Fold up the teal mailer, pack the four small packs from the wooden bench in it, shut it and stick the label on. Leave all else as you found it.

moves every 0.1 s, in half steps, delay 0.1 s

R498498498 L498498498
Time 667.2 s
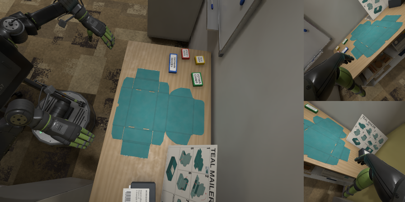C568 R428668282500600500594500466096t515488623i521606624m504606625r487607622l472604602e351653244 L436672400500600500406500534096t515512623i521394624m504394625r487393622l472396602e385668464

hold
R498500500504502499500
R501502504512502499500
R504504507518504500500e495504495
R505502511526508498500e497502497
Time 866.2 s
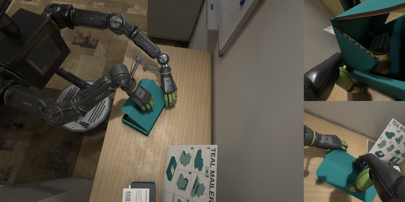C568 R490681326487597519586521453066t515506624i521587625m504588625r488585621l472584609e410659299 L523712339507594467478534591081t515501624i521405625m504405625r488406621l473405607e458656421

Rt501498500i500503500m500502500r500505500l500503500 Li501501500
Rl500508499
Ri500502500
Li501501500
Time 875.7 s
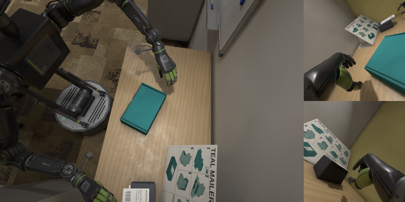C568 R460702219577544454538410477014t515526624i515567626m506544574r490541566l479539559e340705264 L522688356517594471453534581060t515491624i521416625m504416625r488415621l473417611e451629441

R498496502
hold
hold
R501496504
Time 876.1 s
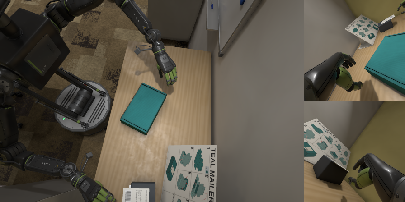C568 R460701219577544454538410477014t515526624i515567626m506544574r490541566l479539559e340705264 L521688356517594471453534581060t515491624i521416625m504416625r488415621l473417611e451629441

R501494506
hold
hold
R502498502t500501500i500499500
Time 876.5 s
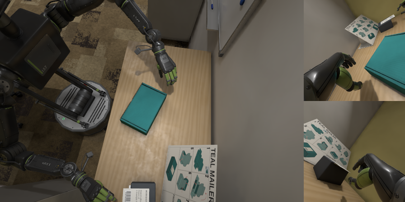C568 R461701219577544454538410477014t515526624i515567626m506544574r490541566l479539559e340705264 L521688356517594471453534581060t515491624i521416625m504416625r488415621l473417611e451629441

R520500500t500503499i500496499
R539504500t501508499i501491498m500500498r500500498l500500498
R543504501t500502500i500497500m500500499r500499500l500499500e549508510
R537500502t500506499i501494499m500500498r500500498l500500499e543502509
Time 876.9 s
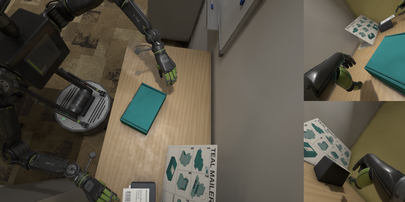C568 R467702219577544454538410477006t516531623i516561624m506544573r490540565l479539558e348706266 L521688356517594471453534581060t515491624i521416625m504416625r488415621l473417611e451630441

R529496502t499499500i499501500m500500501r500500501l500500501e535502509
R521496502t500507498i500494498m500500499r500501499l500501499
R511498502t500499500i500501500m500500501r500500501l500500501
Rt501506499i501493499m500500499r500500499l501500499
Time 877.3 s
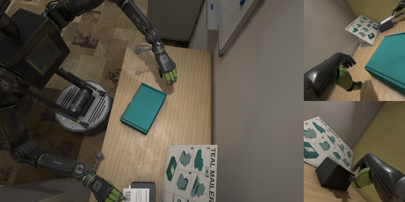C568 R473703219577544454538410477001t515535623i516558624m506544573r490540565l478539558e353707267 L521688356517594471453534581060t515491624i521416625m504416625r488415621l473417611e451630441

R498496502t501512497i502488496m500500497r500500497l501500497
Rt499499502i499502502m500500501r500500501l500500501
Rt499493502i499507502l500500502
Rt499500500i500499500m500500502r500500501l500500502
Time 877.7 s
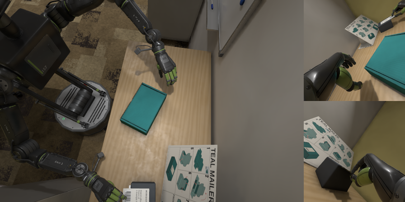C568 R473702219577544454538410477000t516538623i516556624m506543572r490540565l479539558e353707267 L521688356517594470453534581060t515491624i521416625m504416625r488415621l473417611e451630441

Rt501508497i502489496m500500497r500500497l500501498
Rt502518494i503482493l501500497
Rt501512496i502488495m500500497r500500497l501501497
Rt501511496i502488495m500500497r500500497l501501498
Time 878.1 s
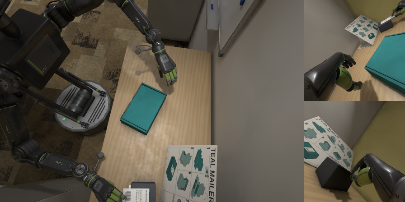C568 R473702219577544454538410477000t516541622i517553623m507544570r490540563l479540557e353707267 L521688356517594470453534581060t515491624i521416625m504416625r488415621l473417611e451630441

Rt501512496i502487495m500500497l500500498
Rt501512495m500500497r500500497l500500498
Ri503486494m500500497l500500498
Rt502513495i503485493m500500497r500501497l500501498
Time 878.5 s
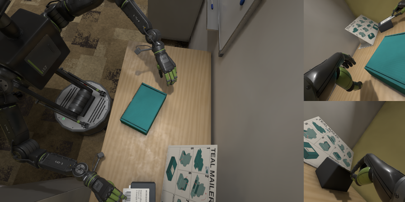C568 R473702219577544454537410477000t515541622i517553624m507544567r490540560l479540554e353707267 L521688356517594470453534581060t515491624i521416625m504416625r488415621l473417611e451630441

R498498502m500500497l500501498 L495498497498504500500t500495500i500505500m500505500r500505500l499497498
R497494503t501513495m500501498l500501498 L482494473491532498500l499497498
R495488503m500501498r499501499 L469490454485562495500t500497500i500501500m500500501l499501498
R491482504 L467490454483568496500t500498500i500501500m500501500l499496498
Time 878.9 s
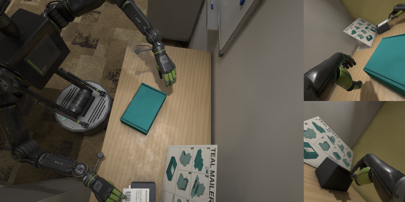C568 R473702219577544454537410477000t516541622i518553624m507544564r490541557l478541552e353707267 L519688353514593467462536585053t515488624i521420625m504419625r488419621l473417611e453634441

R486476503 L470490457483564498500t500496500i500502500l499501498
R480468502i502484493r500502499 L471488461483554498500t500499500i500501500l500499499
R473456500 L481494480489530498500m500501500l500502500
R472440502497500497500 L493498495l500501500
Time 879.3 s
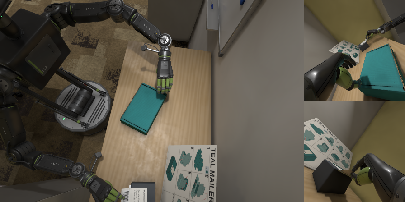C568 R470698219577544454538410477000t516542622i519552624m507545563r490542556l478542551e350703264 L513686343497588453505547588049t515485624i521421625m504420625r488420621l472417609e458650429

R472422504494500489500
R475420506490502482500e485494495
R477438507487504480500t503513495
R485460514488508484500
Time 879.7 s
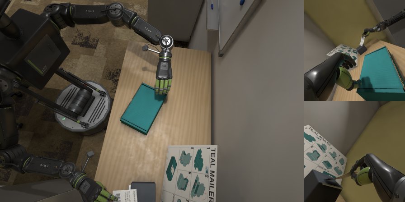C568 R465683219580536451531407481000t514542622i522550623m507545563r490543556l478542551e344699261 L512686342496587452508549587050t515486624i521421625m504420625r488420621l472418609e458652427

R494480528494512489500t505513495
R500490545497516495500
R506496564498518498500t506513495
R513496577498516500500
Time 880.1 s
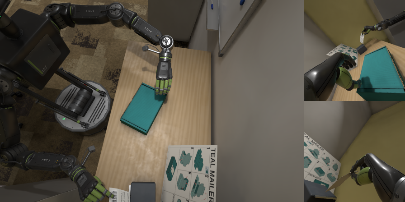C568 R463677224578527443521404484000t514543622i522550623m507545563r490543556l478542551e345703263 L512686342496587452508548587050t515486624i521421625m504420625r488420621l472418609e458652427

R520496590500514500500
R524496599500514498500t507513494i498486493e555532537
R529496610498514498500e563532545
R530496616498514498500e572534556
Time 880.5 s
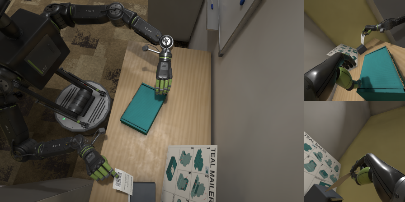C568 R466677243571526434519404482000t514543622i521550624m507545563r490543556l478542551e353709269 L512686342496587452508548587050t515486624i521421625m504420625r488420621l472418609e458652427

R533496624500512498500t509514494e579532569
R536498625500510500500e580528576
R536498627500510500500e580520583
R536498627500510498500e577512588
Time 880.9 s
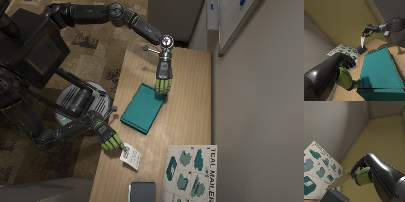C568 R474677269564526428517403481000t514543622i520550624m507545563r490543556l478542551e370716284 L512686342496587452508549587050t515486624i521421625m504420625r488420621l472418609e458652427

R536496627498510498500e573502590
R535498621498508500500e567496592
R533498613500508500500t510514494e561488589
R532498608500506500500e561472573
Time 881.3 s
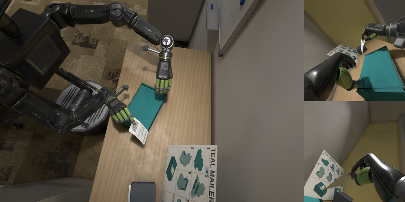C568 R483677300558525422515403481000t514543622i520550624m507545563r490543556l478542551e389716309 L512686342496587452508549587050t515486624i521421625m504420625r488420621l472418609e458652427

R530498600500506500500e560454550
R525498587500506500500e558444540
R520498573502506500500e549446538
R514498556502504500500e536456535
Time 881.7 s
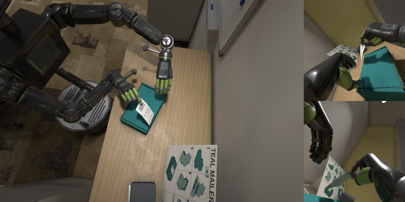C568 R489677321554524419513403481000t515542622i520551624m507545563r490543556l478542551e401705319 L512686342496587452508549587050t515486624i521421625m504420625r488420621l472418609e458652427

R505496530500502500500e518476518
hold
R497498497
hold
